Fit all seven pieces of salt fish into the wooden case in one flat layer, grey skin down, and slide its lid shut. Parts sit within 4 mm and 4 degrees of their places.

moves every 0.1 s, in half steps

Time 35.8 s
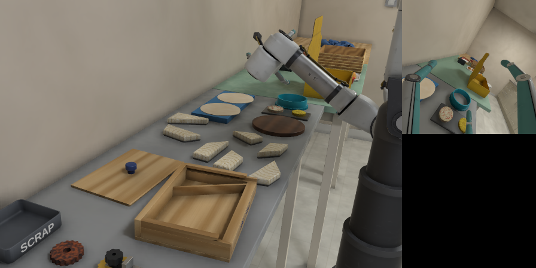C522 R566559588532509594595497468175t500404700i583548700m417548700e621579479

R501498497
B496504500
B487513500
B478522500
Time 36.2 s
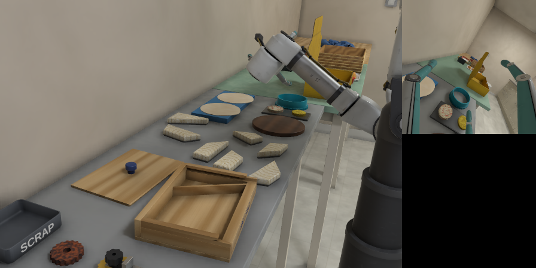C522 R568559585532510594595497468175t500404700i583548700m417548700e622579476

B475526500
B481521500
B491510500
hold
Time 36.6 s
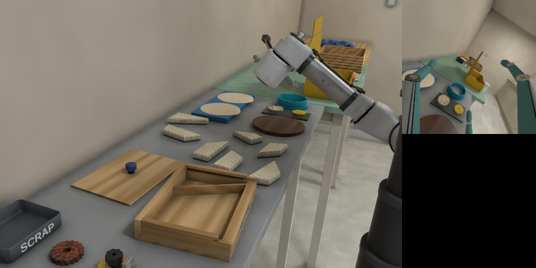C522 R569558571532508595595497469175t500404700i583548700m417548700e626579464

hold
hold
hold
hold
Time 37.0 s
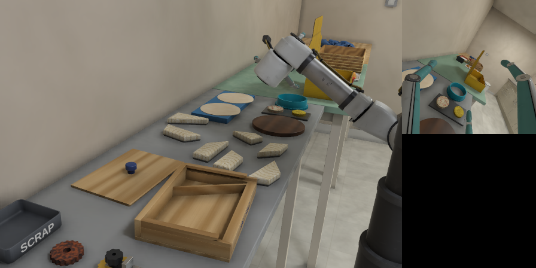C522 R571559576532509594595497468175t500404700i583548700m417548700e626579466

hold
hold
hold
hold
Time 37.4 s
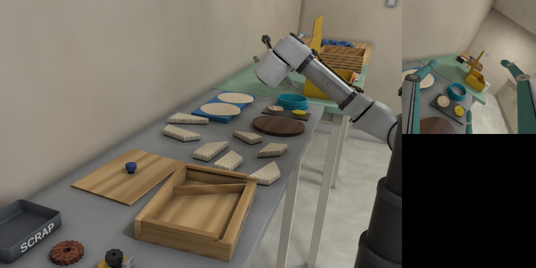C522 R570559574532509594595497468175t500404700i583548700m417548700e626579465

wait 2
R501496497
R495492496502498499500
R487486496504496500500
R475478495507492501500
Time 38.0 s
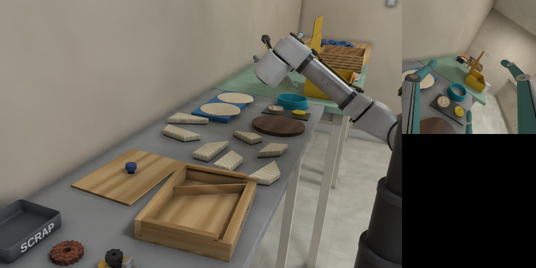C522 R570558574531508595595497469175t500404700i583548700m417548700e626579465

R461468493511488499500e500502522
R449458488515484499500e502502530
R438450485517480498500e501502538
R425442478521476498500e501502542
